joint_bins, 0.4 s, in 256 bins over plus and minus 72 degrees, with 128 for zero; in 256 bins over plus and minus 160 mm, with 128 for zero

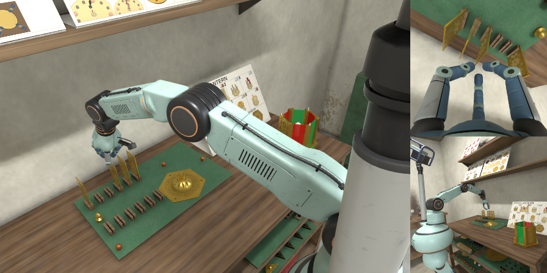R joints -12 59 45 -7 50 -75, 758 138 974, 36 0 -93, 0 100 0, 18, tips 0 -17 146, 15 9 147, -15 9 147. Torso joints 312. Base. Camera -61 406 1587, 61 -55 -57, -69 -72 -5

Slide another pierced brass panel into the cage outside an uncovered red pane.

128 130 126 128 128 127 32 128 128 128 128 128 128 128 128 128 128 128 128 128
